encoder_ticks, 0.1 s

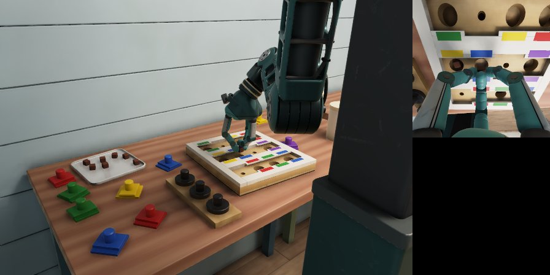R joints 30 3 104 42 -104 98, 383 -95 57, 1 0 -100, -45 -89 0, 11, tips 0 -15 152, 14 8 153, 9 -5 135. Torso joints 772. Base. Camera -286 366 411, 82 -43 -37, -46 -89 0
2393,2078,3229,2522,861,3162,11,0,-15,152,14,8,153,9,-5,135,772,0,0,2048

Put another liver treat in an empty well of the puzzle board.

2390,2080,3200,2514,879,3148,0,0,-11,151,7,4,150,9,-5,135,772,0,0,2048
